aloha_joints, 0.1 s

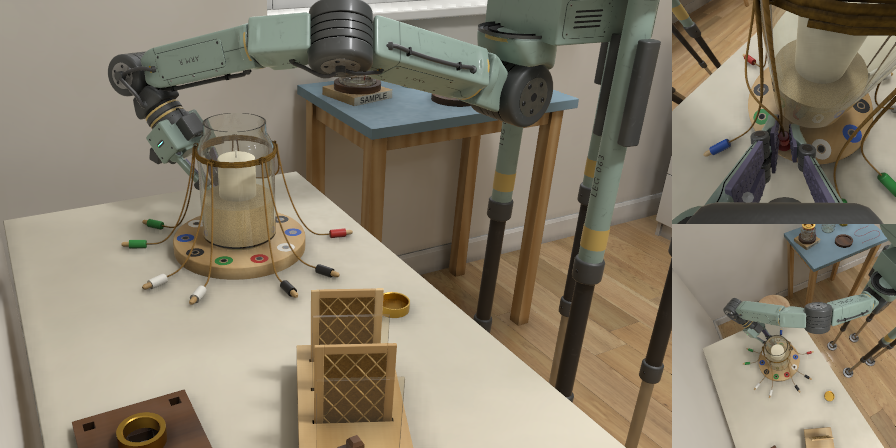R joints -12 112 120 68 64 116 12, 735 -52 52, -40 55 -73, 83 56 -3, 13. Torso joints 583. Base. Camera 965 988 522, -35 -83 -44, -92 38 2
[-0.209, 1.948, 2.087, 1.191, 1.121, 2.019, 0.201, 0.10, 0.583, 0.000, 0.000, 0.000]

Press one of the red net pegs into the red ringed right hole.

[-0.221, 1.962, 2.080, 1.259, 1.166, 1.980, 0.252, 0.06, 0.583, 0.000, 0.000, 0.000]
